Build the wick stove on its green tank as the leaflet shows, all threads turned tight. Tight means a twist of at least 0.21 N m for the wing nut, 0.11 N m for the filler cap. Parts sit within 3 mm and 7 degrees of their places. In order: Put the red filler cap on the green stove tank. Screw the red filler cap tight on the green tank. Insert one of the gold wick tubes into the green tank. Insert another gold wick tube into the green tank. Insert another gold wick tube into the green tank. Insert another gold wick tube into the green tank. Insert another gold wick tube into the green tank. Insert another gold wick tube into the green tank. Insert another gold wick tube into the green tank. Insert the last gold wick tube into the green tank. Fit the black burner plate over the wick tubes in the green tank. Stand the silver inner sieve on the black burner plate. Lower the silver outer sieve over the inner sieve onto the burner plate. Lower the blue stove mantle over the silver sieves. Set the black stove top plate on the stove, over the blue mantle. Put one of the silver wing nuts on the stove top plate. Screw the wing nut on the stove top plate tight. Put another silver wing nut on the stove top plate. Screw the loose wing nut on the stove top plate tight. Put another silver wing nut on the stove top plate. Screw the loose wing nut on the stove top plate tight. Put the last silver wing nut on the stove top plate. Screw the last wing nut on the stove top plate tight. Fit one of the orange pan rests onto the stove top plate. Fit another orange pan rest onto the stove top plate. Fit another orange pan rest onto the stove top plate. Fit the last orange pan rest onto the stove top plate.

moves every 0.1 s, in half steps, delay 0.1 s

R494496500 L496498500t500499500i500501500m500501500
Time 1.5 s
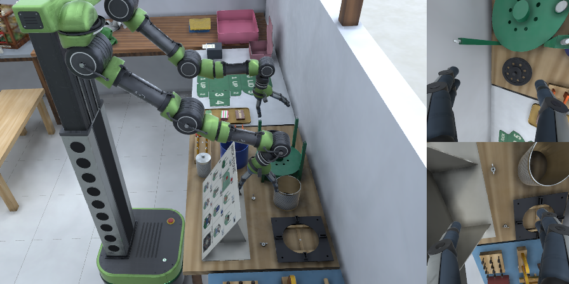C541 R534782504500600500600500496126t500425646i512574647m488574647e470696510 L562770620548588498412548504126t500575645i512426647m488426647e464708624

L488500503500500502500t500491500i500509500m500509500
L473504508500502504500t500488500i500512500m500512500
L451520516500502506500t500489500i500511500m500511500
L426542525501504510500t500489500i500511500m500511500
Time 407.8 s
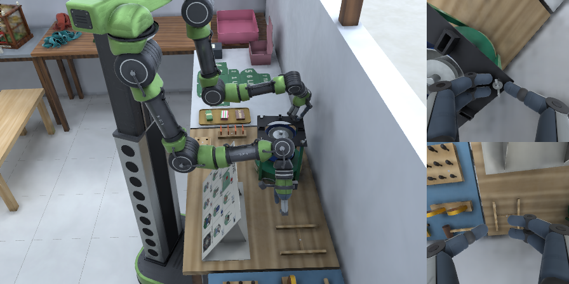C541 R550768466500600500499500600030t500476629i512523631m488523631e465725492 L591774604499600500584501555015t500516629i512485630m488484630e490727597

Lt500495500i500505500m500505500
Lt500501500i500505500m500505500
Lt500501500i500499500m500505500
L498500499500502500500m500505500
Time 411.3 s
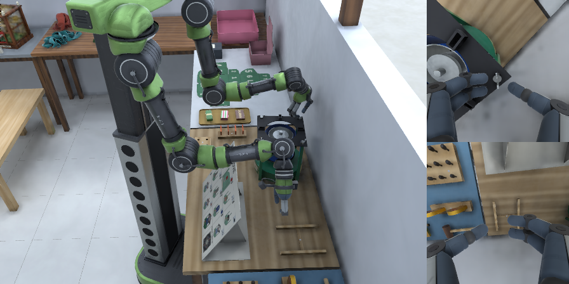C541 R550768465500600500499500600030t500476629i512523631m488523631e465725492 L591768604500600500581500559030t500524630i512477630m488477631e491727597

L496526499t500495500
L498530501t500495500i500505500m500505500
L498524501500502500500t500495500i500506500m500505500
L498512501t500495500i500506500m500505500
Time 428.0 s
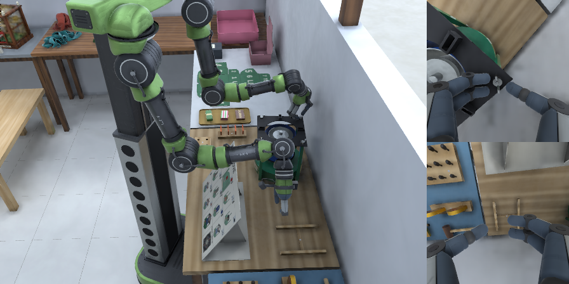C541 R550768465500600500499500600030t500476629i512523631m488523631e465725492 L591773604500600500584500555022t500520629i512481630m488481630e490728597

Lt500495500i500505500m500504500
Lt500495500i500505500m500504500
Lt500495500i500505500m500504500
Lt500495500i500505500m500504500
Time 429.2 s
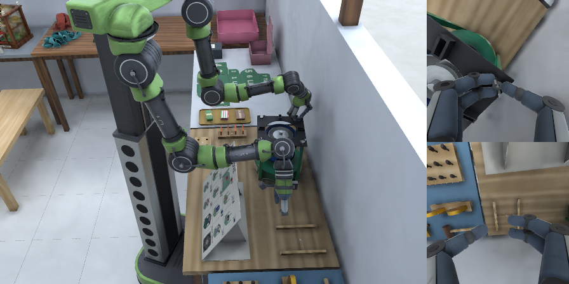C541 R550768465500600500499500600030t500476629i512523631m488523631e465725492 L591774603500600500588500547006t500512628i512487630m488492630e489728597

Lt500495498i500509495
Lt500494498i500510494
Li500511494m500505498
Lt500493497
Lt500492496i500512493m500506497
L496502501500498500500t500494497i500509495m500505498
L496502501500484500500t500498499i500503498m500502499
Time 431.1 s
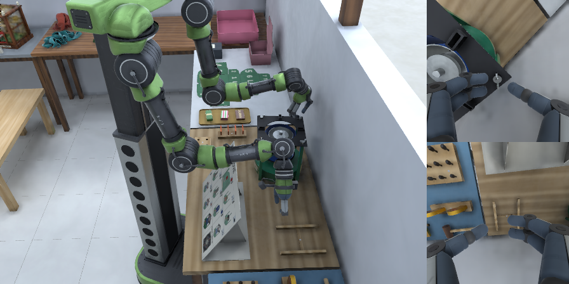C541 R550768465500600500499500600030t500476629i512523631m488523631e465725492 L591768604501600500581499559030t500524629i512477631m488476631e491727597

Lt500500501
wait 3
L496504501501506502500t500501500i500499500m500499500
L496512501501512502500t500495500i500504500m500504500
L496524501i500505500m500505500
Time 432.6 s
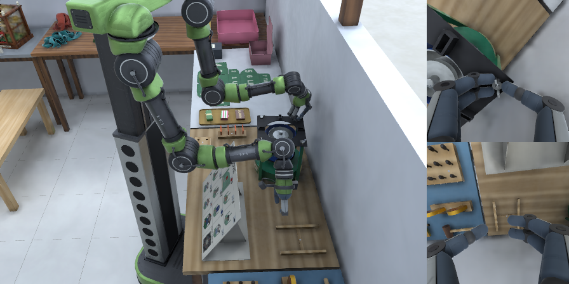C541 R550768466500600500499500600030t500476629i512523631m488523631e465725492 L591774604500600500584500554009t500514630i512488631m488488631e490728597

L496500501500502500500m500505500
L498500501500510500500m500505500
L498500501500518500500t500496497i500503498m500502498
Lt500489493i500508495m500506495
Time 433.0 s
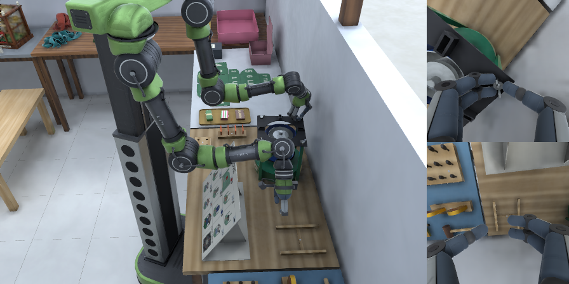C541 R550768465500600500499500600030t500476629i512523631m488523631e465725492 L590774603500600500586500552009t500516630i512488631m488492632e490728597

L499500502500508500500t500485490i500512494m500509493
Lt500489493i500510495m500507495
Lt500490495i500512494m500507496
Lt500493497i500513493
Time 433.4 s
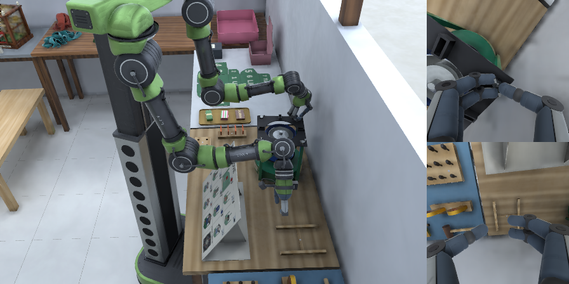C541 R550768465500600500499500600030t500476629i512523631m488523631e465725492 L591774603500600500588500547001t500510625i512489631m488494628e489728597

Lt500492497i500514492m500507497
Lt500491496m500507496
Li500515491m500508496
Lt500490495m500508495
L497502503500498500500t500492496i500512493m500506496
L497502503500486500500t500497499i500504498m500502499
L497502503500474500500t500501500i500499500m500499500
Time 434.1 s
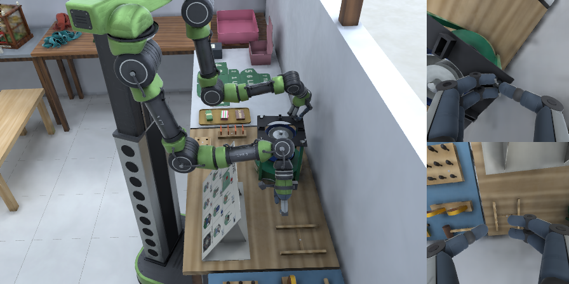C541 R550768465500600500499500600030t500476629i512523631m488523631e465725492 L591773603500600500588500548001t500510626i512489631m488495629e489728597

L497502503500474500500t500502500i500498500m500498500
Lt500504500i500496500m500496500
Lt500505501i500495500m500495500
L496498501t500514502i500489499m500483501
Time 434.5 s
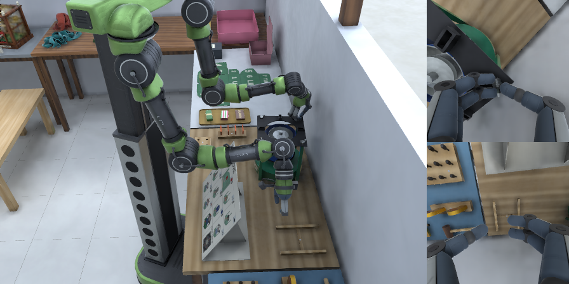C541 R550768465500600500499500600030t500476629i512523631m488523631e465725492 L591774603500600500581500559007t500514626i512486631m488492628e490727597

L496486501t500514503m500482502
L496474501t500508503i500494500m500483502
L498468501m500494501
L498470499m500500501
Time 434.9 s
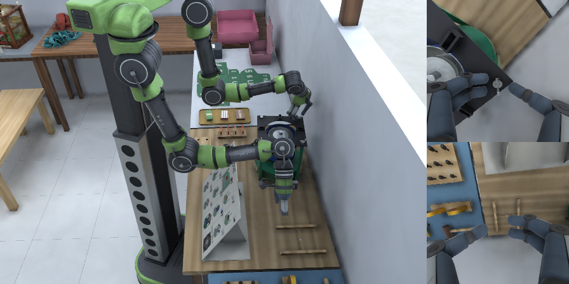C541 R550768466500600500499500600030t500476629i512523631m488523631e465725492 L590771604500600500581500559032t500525629i512478631m488475630e490727597

Lt500499500
L498490499m500502500
hold
hold
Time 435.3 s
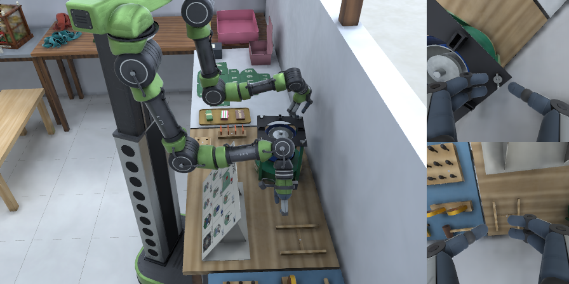C541 R550768466500600500499500600030t500476629i512523631m488523631e465725492 L591768604500600500581500559030t500524630i512477631m488477631e491727597

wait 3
L500504500498506501500t500501500i500499500m500499500
L500512500498512501500t500496500i500505500m500504500
L500524500t500495500m500505500
L498532501500506500500i500505500m500505500
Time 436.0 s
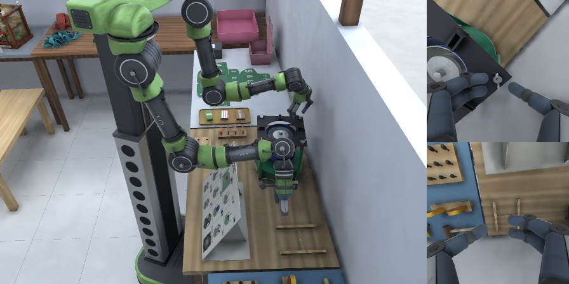C541 R550768465500600500499500600030t500476629i512523631m488523631e465725492 L591770604500600500583500556027t500523630i512479631m488478631e491727597

L496526499t500495500i500505500m500505500
Lt500495500i500505500m500505500
Lt500495500i500505500m500505500
L498500501t500495500i500505500m500505500
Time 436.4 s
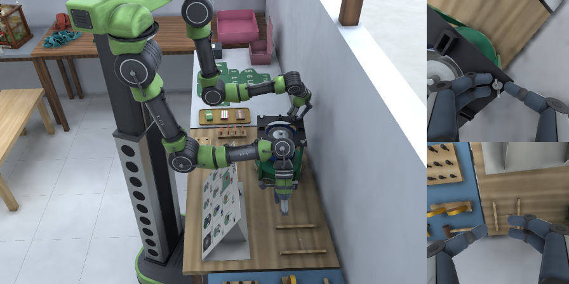C541 R550768466500600500499500600030t500476629i512523631m488523631e465725492 L591774603500600500584501554015t500517629i512485631m488484631e490728597

Lt500495500i500505500m500505500
Lt500501500i500505500m500505500
Lt500501500i500501499m500505500
L498500499500502500500i500500499m500505500
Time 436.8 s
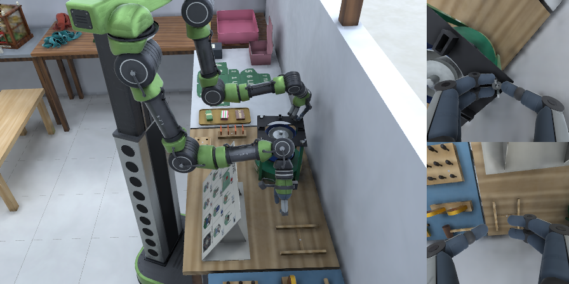C541 R550768465500600500499500600030t500476629i512523631m488523631e465725492 L591774604500600500584500554009t500514630i512488632m488489631e490728597

L498500501500510500500m500503500
L498500501500518500500t500493496i500506497m500504497
L498498501500516500500t500487492i500511494m500507494
L498498501t500483488i500515492m500511492
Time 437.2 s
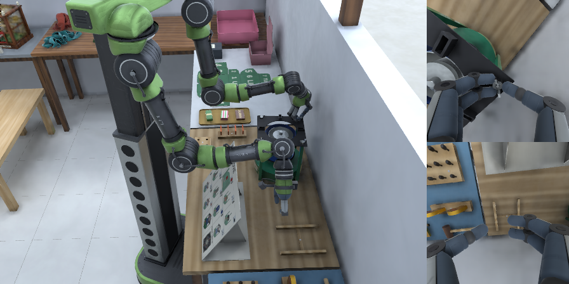C541 R550768465500600500499500600030t500476629i512523631m488523631e465725492 L591774603499600500587501549006t500514629i512488631m488492630e489728597

Lt500487491i500513493m500509494
Lt500491495i500515491m500507496
Lm500508496
Lt500490495i500516491
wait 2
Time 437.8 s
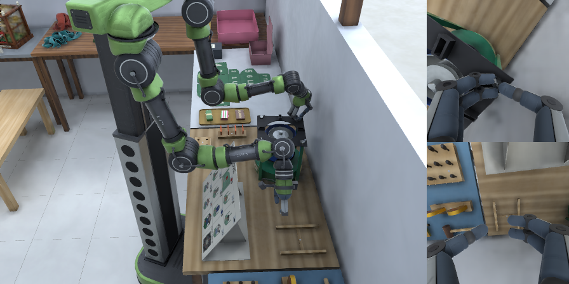C541 R550768465500600500499500600030t500476629i512523631m488523631e465725492 L591773603500600500588500547001t500510626i512489631m488495629e489728597

L497502503500486500500t500494497i500509495m500504498
L497502503500472500500t500500499i500500499m500500499
L497502503500474500500t500501500i500498500m500498500
Lt500503500i500497500m500497500
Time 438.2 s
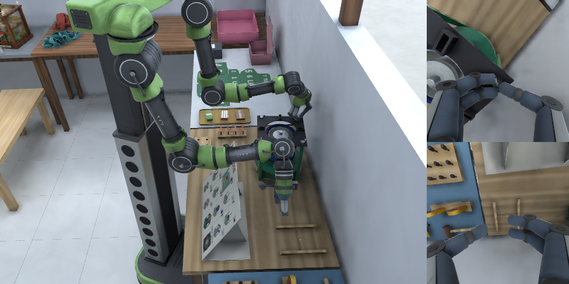C541 R550768465500600500499500600030t500476629i512523631m488523631e465725492 L591774603500600500583500556002t500510626i512488631m488494629e490727597

Lt500504500i500496500m500496500
L496498501t500510502i500492500m500487501
L496488501501498502500t500515503i500490500m500484502
L496474501t500511503i500492499m500482502
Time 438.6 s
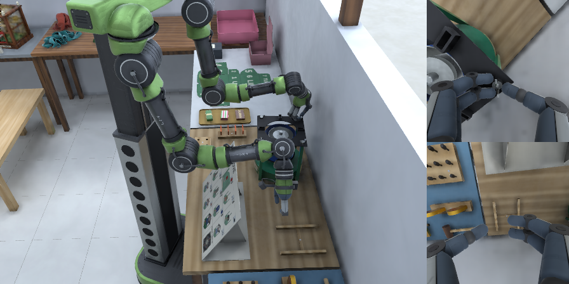C541 R550768465500600500499500600030t500476629i512523631m488523631e465725492 L591774604500600500581500558014t500517627i512483631m488487629e490727597

L498468499t500505502m500492501
L499470498m500498501
L499480498
hold
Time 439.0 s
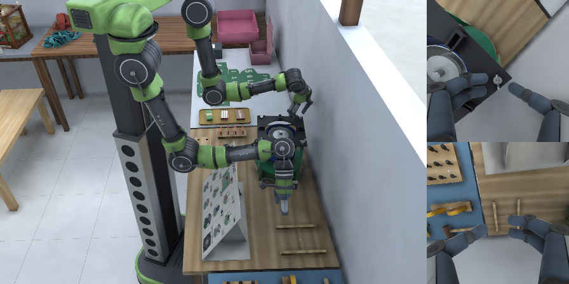C541 R550768466500600500499500600030t500476629i512523631m488523631e465725492 L591769604499600500581501559031t500524629i512477630m488476631e492727597

hold
hold
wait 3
L496506501499506498500t500501500m500499500
L496514501499510498500t500496500i500504500m500504500
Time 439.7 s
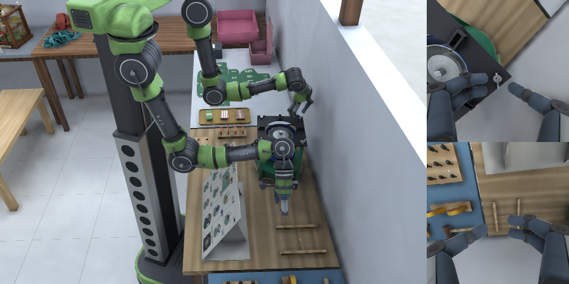C541 R550768465500600500499500600030t500476629i512523631m488523631e465725492 L591769603499600500582500558030t500524629i512477630m488477631e491727597

L496526501499510498500t500495500i500505500m500505500
L496530499m500505500
L496524499t500495500i500505500m500505500
Lt500495500i500505500m500505500
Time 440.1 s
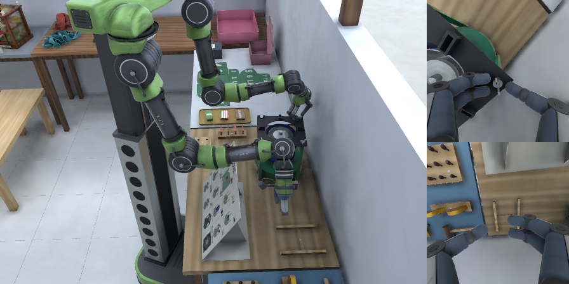C541 R550768466500600500499500600030t500476629i512523631m488523631e465725492 L590773604500600500584500554022t500520629i512481630m488481631e490728597

Lt500495500i500505500m500505500
L498500501t500495500i500505500m500505500
Lt500500501i500505500m500505500
Lt500501500i500505500m500505500
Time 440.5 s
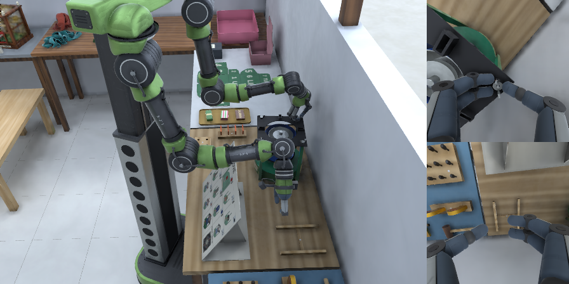C541 R550768465500600500499500600030t500476629i512523631m488523631e465725492 L591774604500600500584500554011t500515630i512487630m488487631e490728597

Li500502500m500505500
L498500499500502500500i500499500m500505500
L498498501500510500500m500506500
L498498501500518500500t500494496i500505497m500504497
